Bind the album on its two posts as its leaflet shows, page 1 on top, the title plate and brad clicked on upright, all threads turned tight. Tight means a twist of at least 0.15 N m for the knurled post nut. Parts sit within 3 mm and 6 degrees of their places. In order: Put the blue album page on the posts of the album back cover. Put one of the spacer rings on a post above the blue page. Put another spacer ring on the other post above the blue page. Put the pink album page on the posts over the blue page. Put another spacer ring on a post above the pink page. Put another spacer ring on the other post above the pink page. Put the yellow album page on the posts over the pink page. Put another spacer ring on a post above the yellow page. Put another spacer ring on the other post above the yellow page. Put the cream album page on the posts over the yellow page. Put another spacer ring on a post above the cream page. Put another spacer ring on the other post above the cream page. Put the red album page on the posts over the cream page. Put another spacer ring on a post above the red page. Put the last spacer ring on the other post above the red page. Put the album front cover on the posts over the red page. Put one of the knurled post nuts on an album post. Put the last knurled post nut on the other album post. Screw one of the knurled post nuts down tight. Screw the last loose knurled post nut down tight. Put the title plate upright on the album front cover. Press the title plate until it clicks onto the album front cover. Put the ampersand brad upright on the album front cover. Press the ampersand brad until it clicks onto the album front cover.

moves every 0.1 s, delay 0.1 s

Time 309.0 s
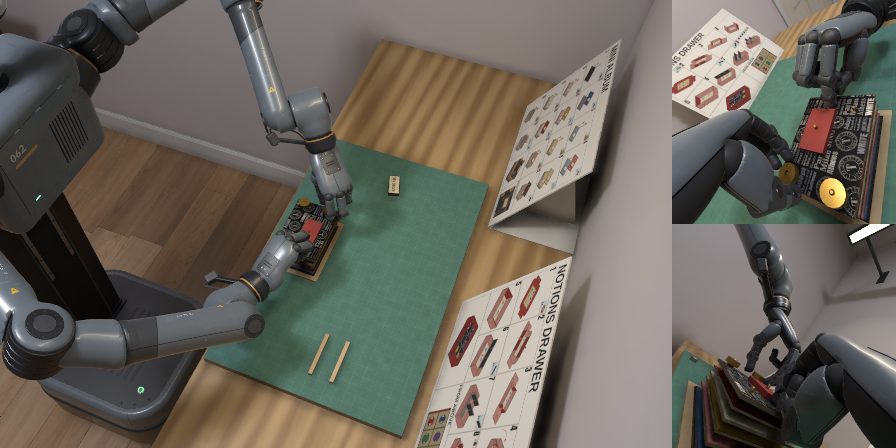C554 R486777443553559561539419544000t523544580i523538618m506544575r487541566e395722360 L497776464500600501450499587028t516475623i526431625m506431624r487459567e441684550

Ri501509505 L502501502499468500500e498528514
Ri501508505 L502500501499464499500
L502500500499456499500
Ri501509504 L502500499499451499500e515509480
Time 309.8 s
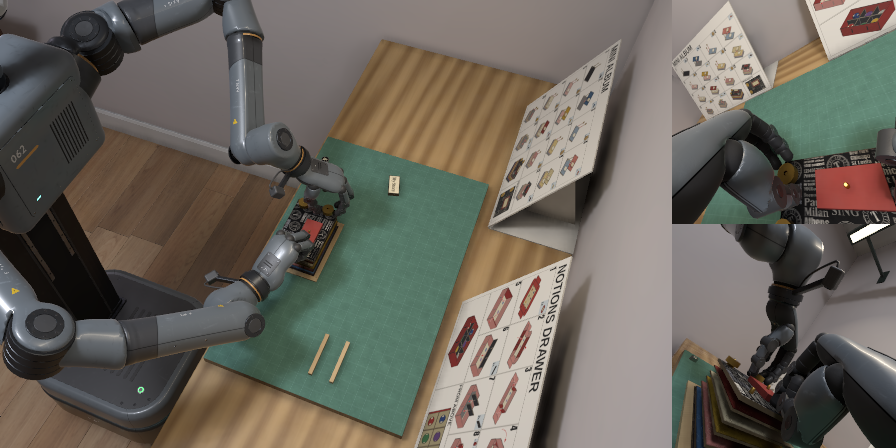C554 R486777443553559561539419544000t523544580i523537618m506544575r487541566e395722360 L498776464500600499402500481028t516475623i526431625m506431624r487459567e448699544

L501501500501449500500e515505455
Ri501509505 L501501500501453501500t500495500i500505500m500505500
L501500500501460501500e507506467
L500501501500472501500i500505500m500505500
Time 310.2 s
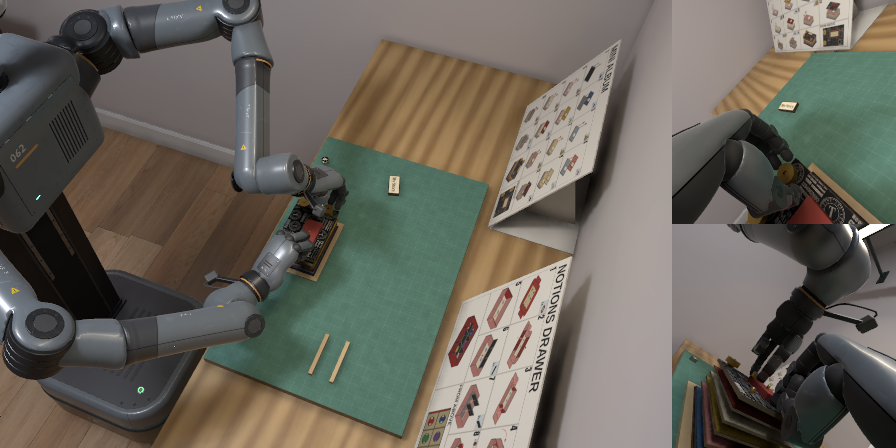C554 R486777443553559561539419544000t523544580i523537618m506544575r487541566e395722360 L498776463501600500441500420026t516474623i525432625m506432625r487459567e455701527

Ri501508504 L500500501500488500500t501497499i500502499m500501499
Lt501492498i500504499m500504498r500500498
Lt502487496i499507498m500506497r500500497
Lt501487496m500506498
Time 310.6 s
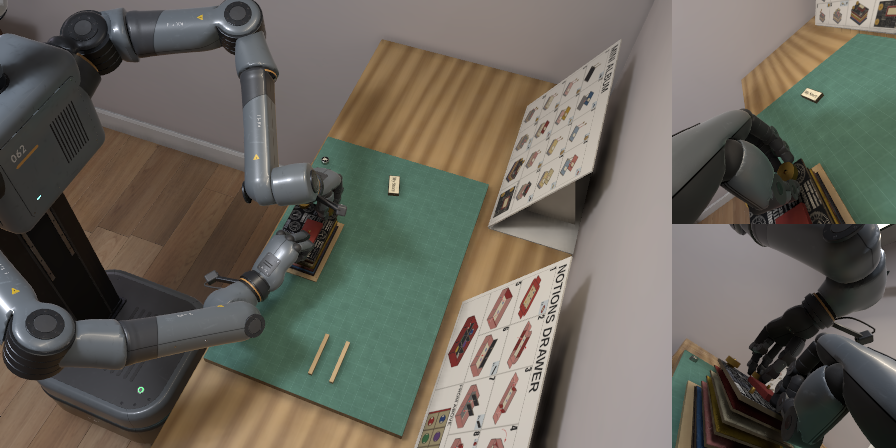C554 R486777443553559561539419544000t523544580i523537618m506544575r487541566e395722360 L498776463500600500463500407018t517470623i525435625m506435624r487459566e456703521

Ri501509505 L501500501500508500500t501487496i499508498m500507498r500500497
L501500501500523500500r500500497
L501500502500538500500t500493499i500506499m500504499r500500497
L501500502500548501500t500493498r500500497e490486537
